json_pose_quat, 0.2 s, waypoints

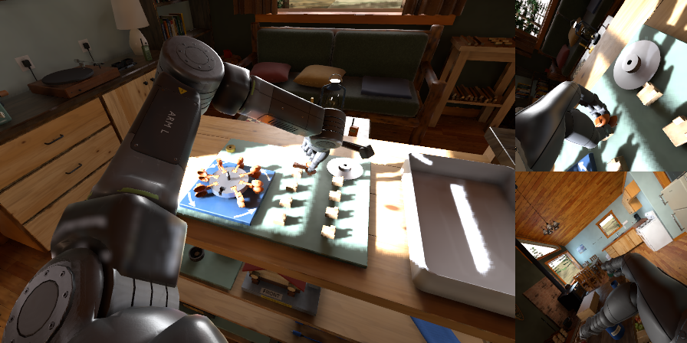R 364 -354 600, 100 3 -9, 5 -97 23, 96, tips 15 -12 123, 21 106 124, 4 106 125, -13 107 122, -28 104 102. L 570 406 64, -12 25 -96, -90 -44 0, 8, tips 15 -34 124, 23 -56 125, 6 -58 125, -10 -40 61, -21 -40 55. Base. Head 49 38. Camera 77 65 533, 49 59 -64, 75 -66 -4
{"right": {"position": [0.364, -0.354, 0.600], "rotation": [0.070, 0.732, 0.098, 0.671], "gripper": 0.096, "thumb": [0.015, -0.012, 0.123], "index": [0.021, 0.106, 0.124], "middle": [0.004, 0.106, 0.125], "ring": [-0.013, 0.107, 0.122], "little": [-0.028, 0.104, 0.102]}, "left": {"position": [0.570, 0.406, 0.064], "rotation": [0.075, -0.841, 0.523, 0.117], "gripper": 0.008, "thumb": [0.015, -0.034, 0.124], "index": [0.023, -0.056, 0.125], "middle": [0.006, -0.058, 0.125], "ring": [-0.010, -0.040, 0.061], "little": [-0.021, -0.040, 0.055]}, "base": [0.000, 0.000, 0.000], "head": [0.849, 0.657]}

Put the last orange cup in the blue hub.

{"right": {"rotation": [0.070, 0.733, 0.098, 0.670]}, "left": {"position": [0.552, 0.412, 0.100], "rotation": [0.079, -0.795, 0.591, 0.107], "gripper": 0.000, "thumb": [0.017, -0.052, 0.117], "index": [0.022, -0.047, 0.123], "middle": [0.005, -0.050, 0.121], "ring": [-0.010, -0.040, 0.058], "little": [-0.021, -0.040, 0.053]}, "head": [0.833, 0.654]}
